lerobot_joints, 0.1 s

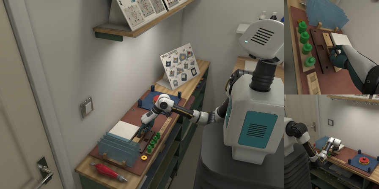R joints 7 16 103 36 -77 -30, 463 -252 32, 0 0 -100, 82 57 0, 0, tips 32 78 95, 29 110 122, 5 40 64, -10 37 59, -22 37 55. Torso joints 443. Base. Camera 192 762 970, 24 -81 -54, -96 -28 -1
{"j1.pos": 7.1, "j2.pos": 16.2, "j3.pos": 102.8, "j4.pos": 35.6, "j5.pos": -76.9, "j6.pos": -30.2, "grip.pos": 0, "thumb_x.pos": 32.3, "thumb_y.pos": 78.4, "thumb_z.pos": 94.7, "index_x.pos": 29.1, "index_y.pos": 110.0, "index_z.pos": 121.8, "middle_x.pos": 5.3, "middle_y.pos": 40.2, "middle_z.pos": 63.8, "ring_x.pos": -9.9, "ring_y.pos": 37.3, "ring_z.pos": 58.6, "little_x.pos": -21.9, "little_y.pos": 37.1, "little_z.pos": 54.6, "t1.pos": 443.0, "forward.pos": 0.0, "left.pos": 0.0, "turn_left.pos": 0.0}

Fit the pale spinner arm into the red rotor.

{"j1.pos": 6.8, "j2.pos": 16.0, "j3.pos": 101.8, "j4.pos": 35.6, "j5.pos": -75.7, "j6.pos": -31.1, "grip.pos": 0, "thumb_x.pos": 32.2, "thumb_y.pos": 78.4, "thumb_z.pos": 94.8, "index_x.pos": 29.1, "index_y.pos": 110.0, "index_z.pos": 121.8, "middle_x.pos": 5.3, "middle_y.pos": 40.2, "middle_z.pos": 63.7, "ring_x.pos": -9.9, "ring_y.pos": 37.2, "ring_z.pos": 58.3, "little_x.pos": -21.6, "little_y.pos": 36.7, "little_z.pos": 54.5, "t1.pos": 443.0, "forward.pos": 0.0, "left.pos": 0.2, "turn_left.pos": 0.0}
